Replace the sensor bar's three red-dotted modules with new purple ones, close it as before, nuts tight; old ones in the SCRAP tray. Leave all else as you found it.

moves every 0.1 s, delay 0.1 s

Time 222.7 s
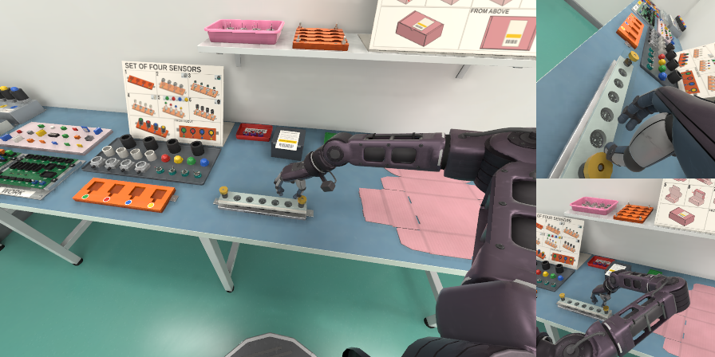C547 R518616342500600500405500531028t517524603i520564605m505564605r491534555l482533550e590550300 E488546

R513501494t492490501
R510500489t496488501
R504500485t500489501
R498499484t502493501e504494495
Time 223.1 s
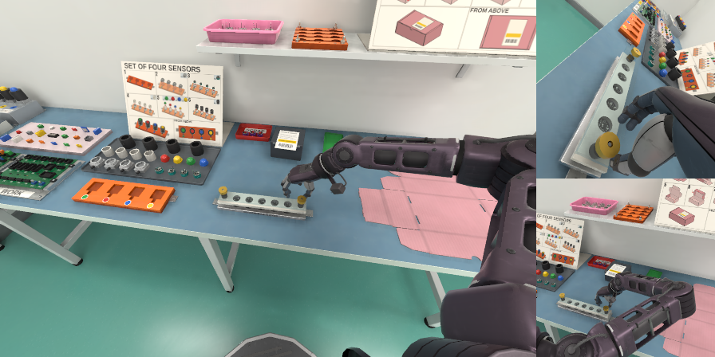C547 R523617340500600500405500531037t507515604i520564605m505565605r491534555l482533550e594551296 E488546

R491499487t504496501e499494500
R487499491t505501500
R485500496t505504500
R484500502t504506500
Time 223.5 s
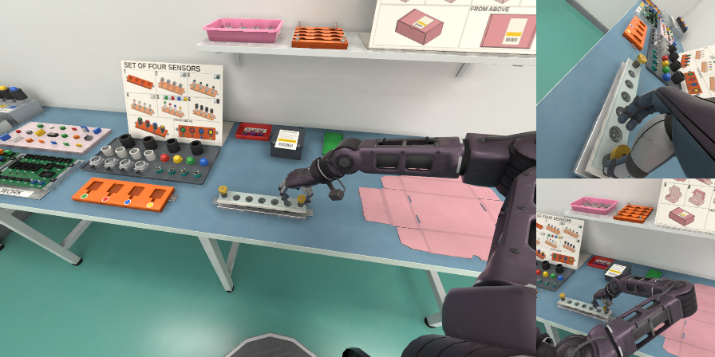C547 R520616335500600500405500531045t511507605i520564605m505564605r491534555l482533550e594548296 E488546

R486500508t501507499
R491499513t499507499
R498500515t497505499
R504500516t495503500
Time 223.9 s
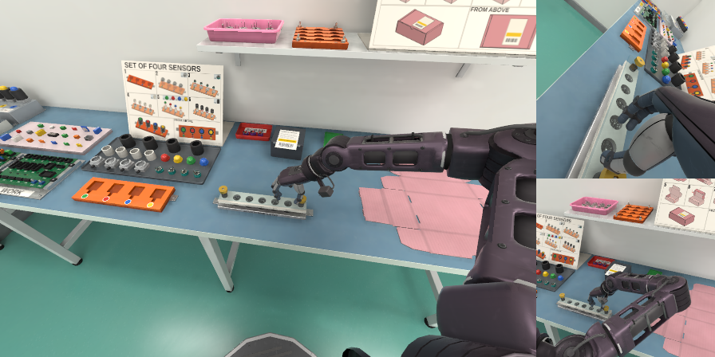C547 R515616339500600500405500531037t518515604i520564605m505564605r491534555l482533550e590548300 E488546

R510501512t493500500
R514501507t493497501
R516501501t494494501
R515500494t496492501
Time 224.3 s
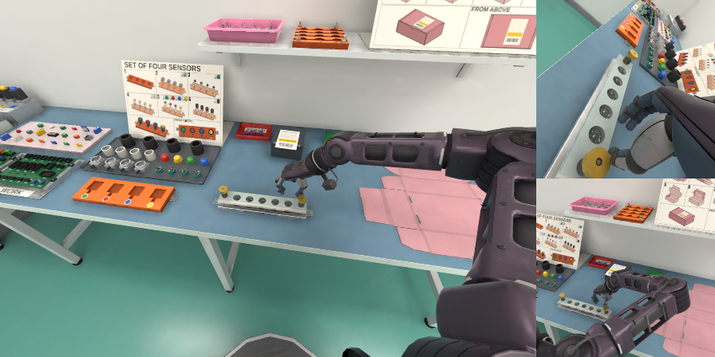C547 R519616343500600500405500531031t512521604i520564605m505564605r491534555l482533550e591550299 E488546

R511500489t499491501
R506500485
R504500486t502496500
R507500490t503500500
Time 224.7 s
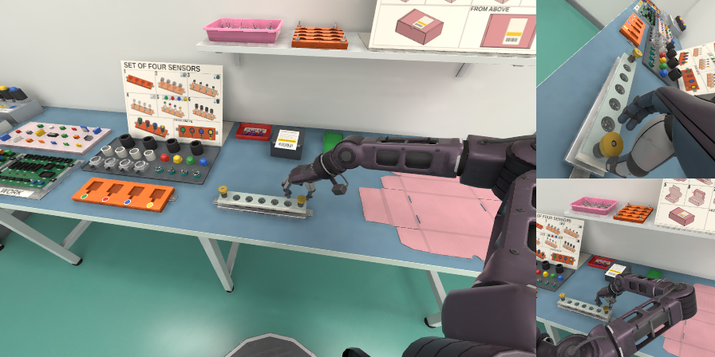C547 R523616339500600500405499531041t509511605i520564605m505564605r491534555l482533550e595550296 E488546

R508500494t503503500
Rt502504500
hold
hold
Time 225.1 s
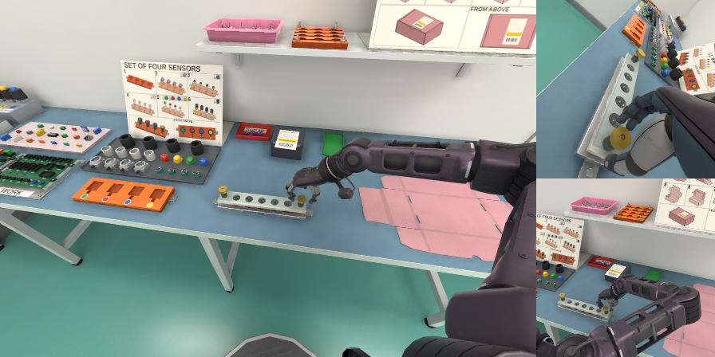C547 R525616337499600500405499531038t512514605i520564605m505564605r491534555l482533550e597551293 E488546

Rm501499500
Rt501505500i500496501m501495500
Rm500495500
Rt500505500i500495500m500495500
Rt500505500i499493500m500495500
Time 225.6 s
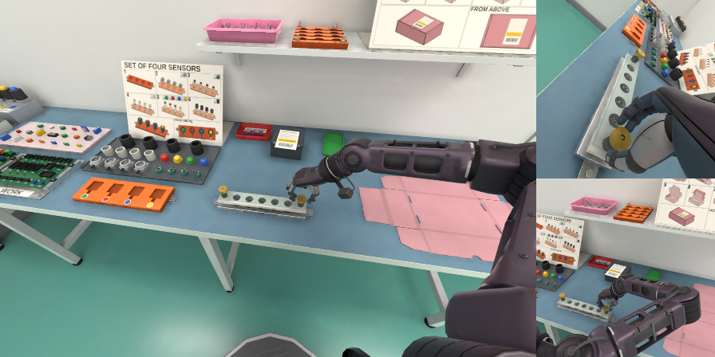C547 R525616337499600500405499531030t513518605i520562606m505560605r491534555l482533550e597551293 E488546

Rt500505500i499493500m500495500
Rt500505500i500494500m500495500
Rt500505500i500493500m500495500
Rt500500499m500500499
